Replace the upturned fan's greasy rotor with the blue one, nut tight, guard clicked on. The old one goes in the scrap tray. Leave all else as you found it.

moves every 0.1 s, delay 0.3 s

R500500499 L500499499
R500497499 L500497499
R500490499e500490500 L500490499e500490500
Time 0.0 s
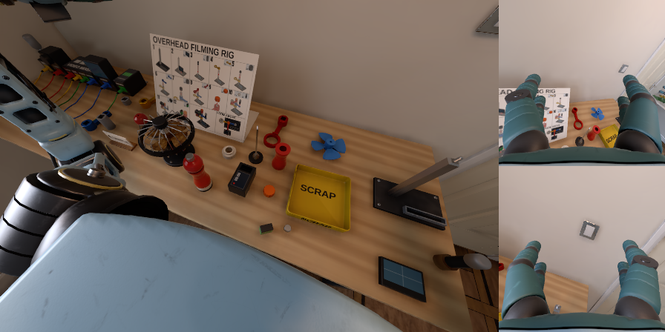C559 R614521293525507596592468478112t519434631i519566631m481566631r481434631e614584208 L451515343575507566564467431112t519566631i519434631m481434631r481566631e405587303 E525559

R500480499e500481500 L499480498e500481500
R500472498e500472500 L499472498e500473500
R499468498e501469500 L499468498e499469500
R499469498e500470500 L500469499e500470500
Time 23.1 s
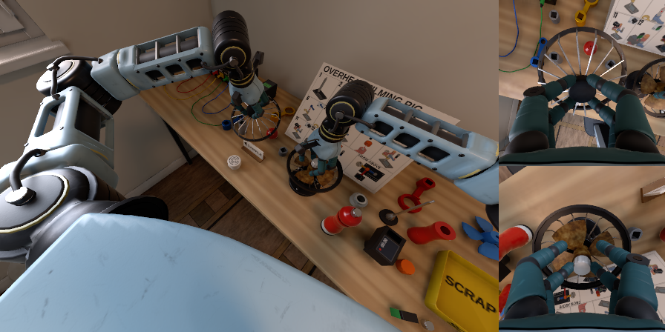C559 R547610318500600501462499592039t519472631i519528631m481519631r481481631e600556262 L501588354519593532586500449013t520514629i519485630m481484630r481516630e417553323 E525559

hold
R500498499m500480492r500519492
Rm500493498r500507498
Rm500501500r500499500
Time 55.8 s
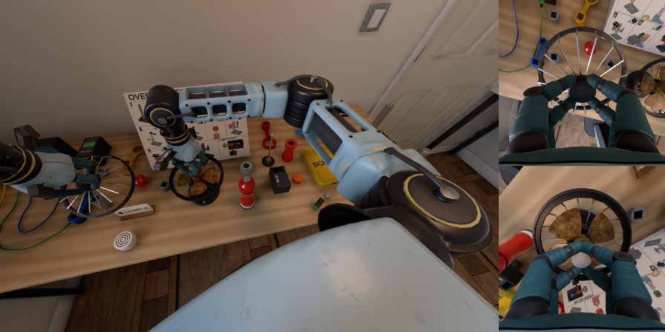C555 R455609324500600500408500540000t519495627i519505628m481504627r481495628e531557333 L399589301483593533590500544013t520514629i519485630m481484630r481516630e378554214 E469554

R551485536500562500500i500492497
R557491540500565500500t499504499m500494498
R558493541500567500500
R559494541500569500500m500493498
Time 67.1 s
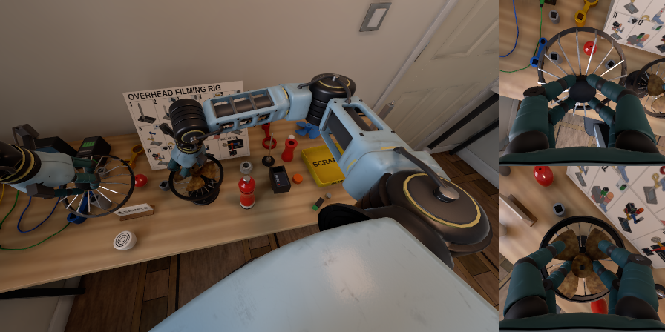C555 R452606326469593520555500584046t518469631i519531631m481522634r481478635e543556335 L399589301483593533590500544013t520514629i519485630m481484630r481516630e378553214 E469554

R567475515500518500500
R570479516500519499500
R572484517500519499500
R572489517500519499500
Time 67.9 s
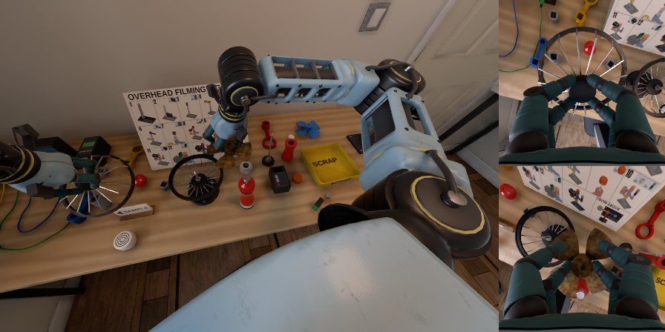C555 R482587334476593529579501562046t518469631i519531631m481523634r481478635e572549330 L399589301484593533590500544013t520514629i519485630m481484630r481516630e378553214 E469554

R574502516500519499500
R574502516500519499500
R574503517500519499500
R573505517500519499500
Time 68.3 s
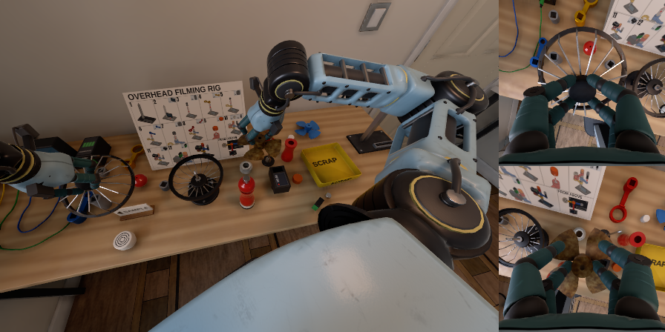C555 R507586341483593534591501542046t518469631i519531631m481523634r481478635e592550318 L399589301484593533590500544013t520514629i519485630m481484630r481516630e378553214 E469554

R572510517500519499500e529502446
R571516516500519499500e524504448
R569523515500519499500
R567530515500519499500
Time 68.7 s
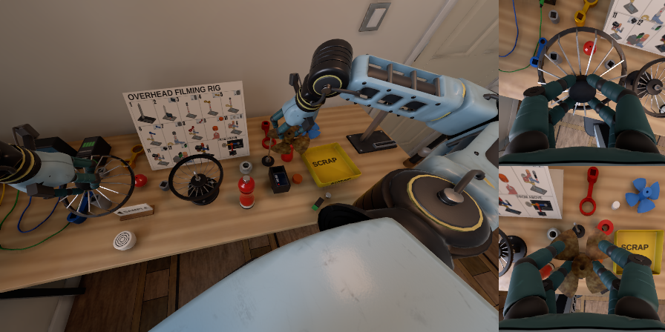C555 R527587346489593536597501526046t518469631i519531631m481523634r481478635e606550300 L399589301484593533590500544013t520514629i519485630m481484630r481516630e378553214 E469554

R564536514500519499500
R562540514500519499500
R560542513500519499500e504499479
R558544512500519499500e503501485
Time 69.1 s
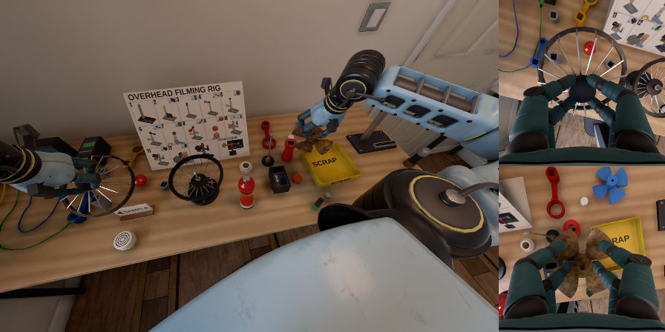C555 R552594352498593537600501503046t518469631i519531631m481523634r481478635e613551284 L399589301483593533590500544013t520514629i519485630m481484630r481516630e378553214 E469554

R553548511500518499500 Le501504501
R545549509500517499500
R532547506501515499500
R519540503501512499500
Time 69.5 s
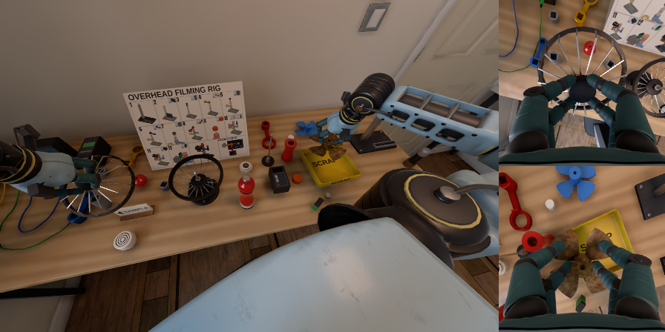C555 R571607357506593536598501483046t518469631i519531631m481523634r481478635e615550276 L399589301483593533590500544013t520514629i519485630m481484630r481516630e378553214 E469554

R508527500501508499500
hold
hold
R500501498
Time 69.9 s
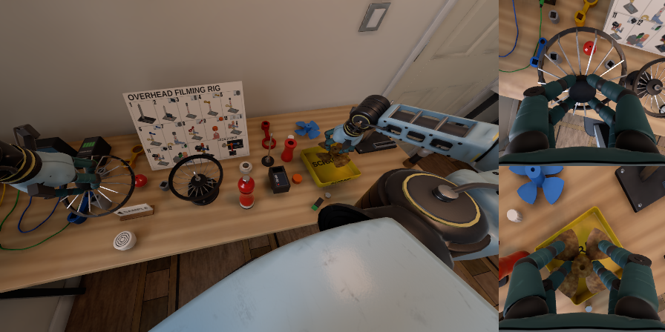C555 R583622359512593535594500466046t518469631i519531631m481523634r481478635e614551277 L399589301483593533590500544013t520514629i519485630m481484630r481516630e378554214 E469554

hold
hold
hold
hold
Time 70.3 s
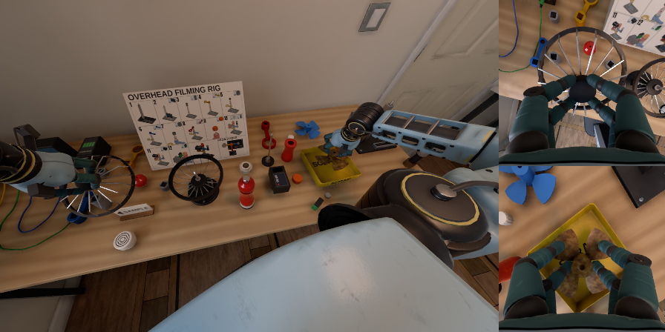C555 R584626359514593535593500463046t518469631i519531631m481523634r481478635e614551278 L399589301483593533590500544013t520514629i519485630m481484630r481516630e378554214 E469554

R499499499
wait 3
R499507499
R499515499
R500521499
R500522500
R500520499
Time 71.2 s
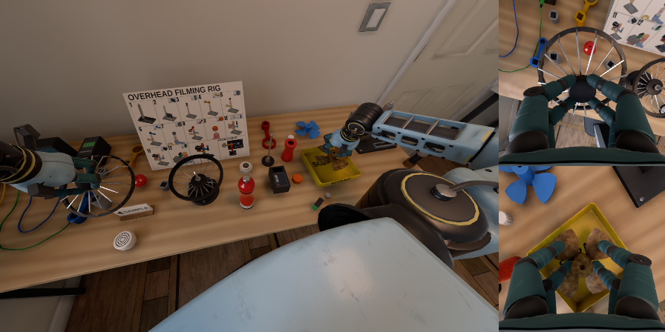C555 R583626360514593535593500463046t518469631i519531631m481523634r481478635e614551279 L399589301483593533590500544013t520514629i519485630m481484630r481516630e378554214 E469554

R500516499
R500513498
R500510499
hold
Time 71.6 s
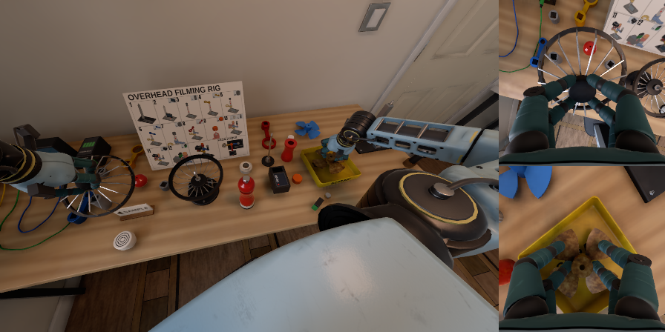C555 R583633360514593535593500463046t518469631i519531631m481523634r481478635e613551282 L399589301483593533590500544013t520514629i519485630m481484630r481516630e378554214 E469554

R500503499
hold
hold
R500500499m500490498r500510498
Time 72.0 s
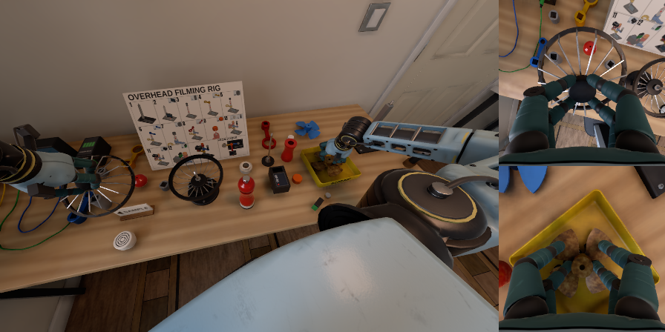C555 R583637360514593535593500463046t518469631i519531631m481523634r481478635e613551283 L399589301483593533590500544013t520514629i519485630m481484630r481516630e378554214 E469554

Rm500497499r500503499
Rt500499500i500501500m500501500r500499500
R500499499t500496500i500504500m500503500r500497500
R500491499t500494500i500506500m500505499r500495499
R500481499t500497500i500503500m500514497r500486497
R500470501501499500500t500502500i500498500m500509497r500490497e503500488
R498464507501497500500t500505500i500496500m500504498r500495498e502501490
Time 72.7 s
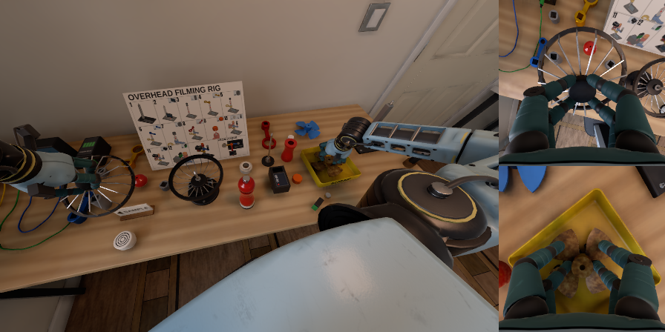C555 R583637360514593535593500463048t518468631i519532631m481524634r481477635e613551284 L399589301483593533590500544013t520514629i519485630m481484630r481516630e378554214 E469554

R496467524502496500500m500499499r500500499
R493475542502495499500m500498499r500502499
R491482557503495499500m500498499
R489486564503494499500
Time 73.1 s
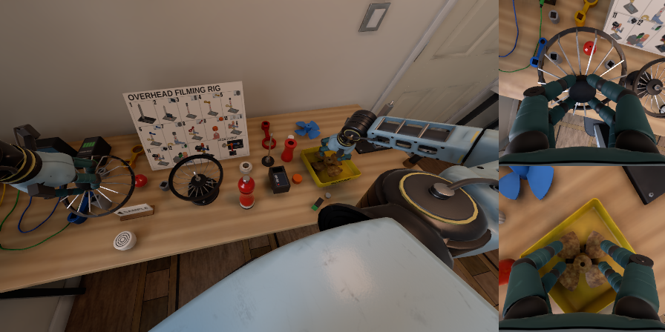C555 R583630360514593535593500463050t518467631i519533631m481534632r481467632e614551281 L399589301483593533590500544013t520514629i519485630m481484630r481516630e378554214 E469554

R488488566504494499500m500499500
R488488567504494499500
R488488567504495499500
R488489566504495499500
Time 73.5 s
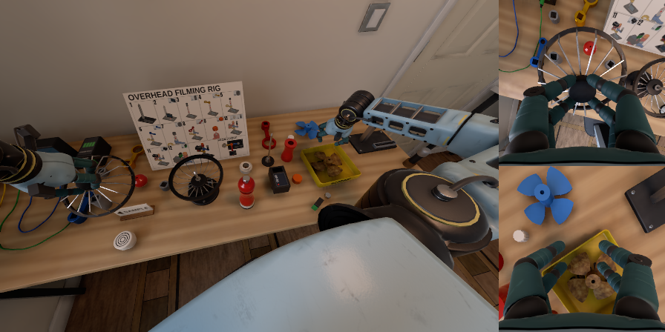C555 R581624373513592537595500468046t518469631i519532631m481532631r481468631e611552291 L399589301483593533590500544013t520514629i519485630m481484630r481516630e378554214 E469554

R489495563504495499500
R490502556504494499500
R493512540504495499500
R496519523504496499500
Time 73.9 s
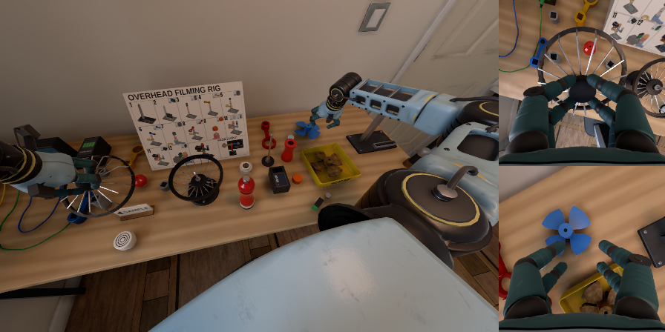C555 R578620395511591541597500474046t518469631i519531631m481531631r481469631e602553306 L399589301483593533590500544013t520514629i519485630m481484630r481516630e378554214 E469554

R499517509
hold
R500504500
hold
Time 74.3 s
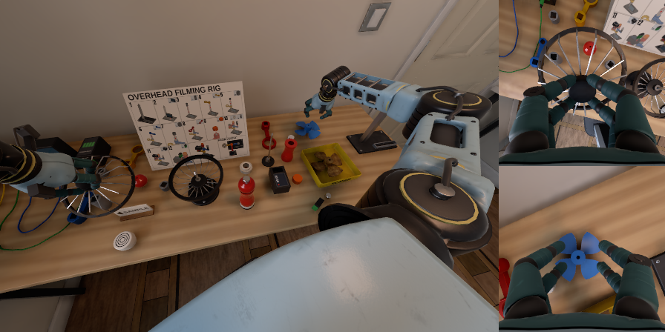C555 R575622411509590544598500479046t518469631i519531631m481531631r481469631e593556316 L399589301483593533590500544013t520514629i519485630m481484630r481516630e378554213 E469554

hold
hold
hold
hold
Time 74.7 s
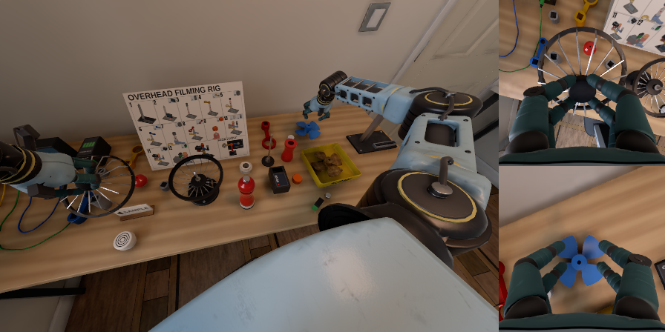C555 R575625413509589546598500481046t518469631i519531631m481531631r481469631e592556317 L399589301483593533590500544013t520514629i519485630m481484630r481516630e378554214 E469554

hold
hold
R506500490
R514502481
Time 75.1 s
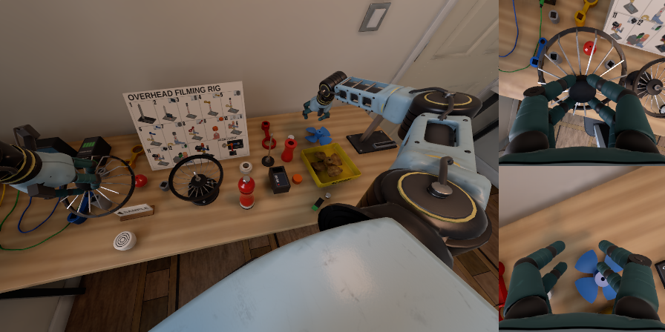C555 R575626413509588546598500481046t518469631i519531631m481531631r481469631e592556317 L399589301483593533590500544013t520514629i519485630m481484630r481516630e378554214 E469554

R522505471
R526510466
R521519473
R513526483
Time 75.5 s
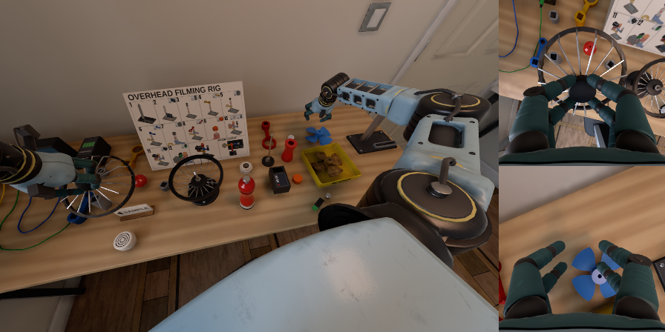C555 R577626410509588546598500481046t518469631i519531631m481531631r481469631e594556315 L399589301483593533590500544013t520514629i519485630m481484630r481516630e378554213 E469554

R505528492
R501526496
R500517498
hold
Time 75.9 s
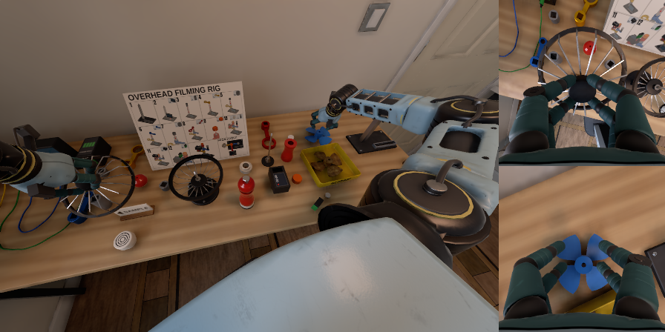C555 R583631403509588546598500481046t518469631i519531631m481531631r481469631e600555309 L399589301483593533590500544013t520514629i519485630m481484630r481516630e377554214 E469554

R500502498
hold
hold
hold
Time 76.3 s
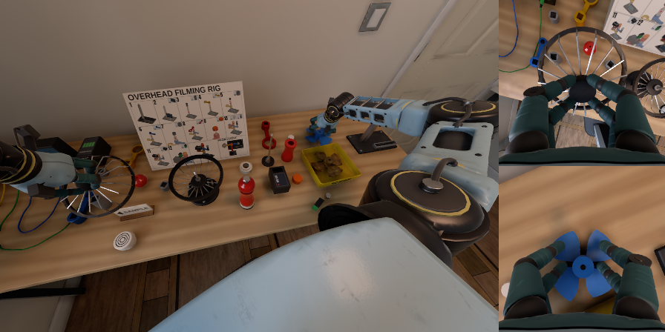C555 R583638402509588546598500481046t518469631i519531631m481531631r481469631e599556310 L399589301483593533590500544013t520514629i519485630m481484630r481516630e378554214 E469554

Rm500489501r500511501
Rm500492502r500508502
Rm500492502r500509502
Rm500490500r500510500
Rm500488499r500512499
Rm500487498r500513498
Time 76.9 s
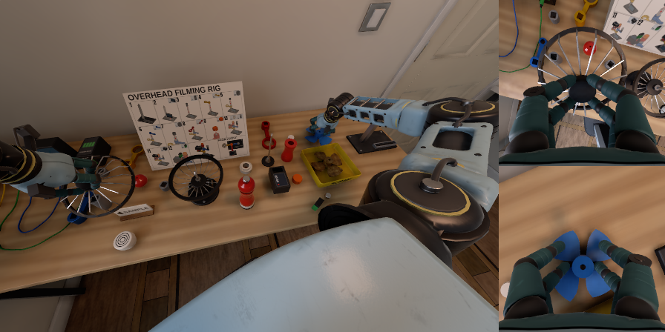C555 R583638402509588546598500481046t518469631i519531631m481527632r481473632e599557310 L399589301483593533590500544013t520514629i519485630m481484630r481516630e378554214 E469554

hold
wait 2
R500487499500498500500
R499474498500497500500
R493458495500493500500
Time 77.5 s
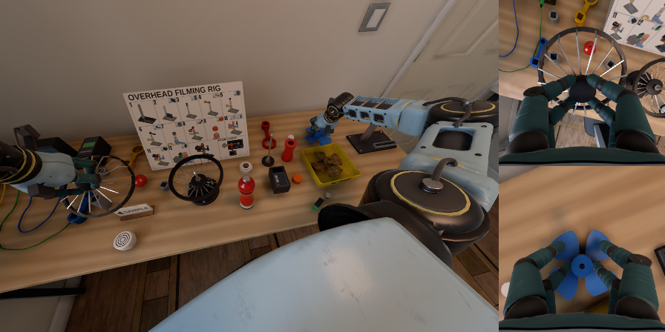C555 R583638402509588546598500481046t518469631i519531631m481522634r481478634e599557311 L399589301483593533590500544013t520514629i519485630m481484630r481516630e378554214 E469554

R484449489500491500500
R471446482500488500500
R461449476500487500500
R454452472500486500500e510498485 Le501500501
